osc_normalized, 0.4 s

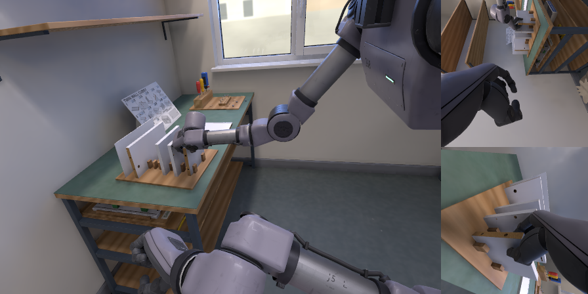R 645 -376 922, -4 -57 -82, 100 -1 -4, 10, tips 15 33 124, 21 58 125, 5 57 125, -12 56 122, -30 54 109. L 480 245 1026, 80 20 -57, -38 90 -21, 6, tips 16 -31 108, 22 -62 110, 5 -43 74, -11 -40 66, -27 -38 59. Base. Camera 227 471 1417, 27 -84 -47, -96 -25 -11

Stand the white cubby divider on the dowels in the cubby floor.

[0.001, 0.004, 0.201, 0.000, 0.000, 0.000, 1.00, 0.000, 0.000, 0.000, 0.000, 0.000, 0.000, 0.000, 0.000, 0.000, 0.000, 0.000, 0.000, 0.000, 0.000, 0.000, 0.000, 0.000, 0.000, 0.000, 0.000, 0.000, 0.86, 0.000, 0.000, 0.000, 0.000, 0.000, 0.000, 0.000, 0.000, 0.000, 0.000, 0.000, 0.000, 0.000, 0.000, 0.000, 0.000, 0.000, 0.000]
